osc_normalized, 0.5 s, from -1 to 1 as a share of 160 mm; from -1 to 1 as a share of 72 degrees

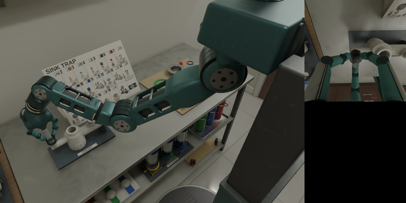R 489 410 135, 0 -1 -100, -50 -86 1, 29, tips 0 -23 153, 21 12 154, -19 11 153. Base. Camera -164 406 783, 58 -45 -68, -62 -78 -2

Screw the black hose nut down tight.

[0.002, -0.002, 0.054, 0.004, 0.001, 0.603, 0.64, 0.000, 0.000, 0.000, -0.007, -0.002, -0.004, -0.003, 0.001, -0.007, 0.000, 0.000, 0.000]
